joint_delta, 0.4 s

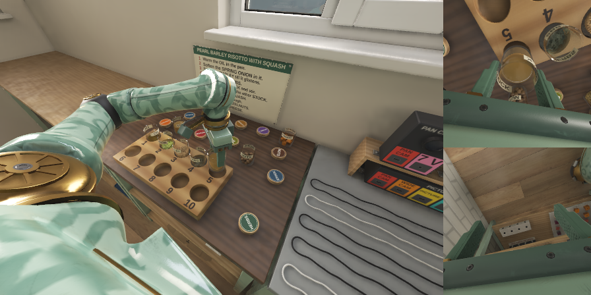R joints 57 115 -128 102 117 -14 -37, 29 -605 729, 0 -1 -100, -1 100 -1, 110. L joints 69 62 -54 126 130 -131 76, 405 282 938, 1 0 -100, 50 87 0, 55. Torso joints 275. Base. Head 40 45. Camera 154 52 1312, 54 45 -71, 64 -77 0

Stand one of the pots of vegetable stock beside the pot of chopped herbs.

R501500499500500500499500 L460494506492453525476485 B500500500
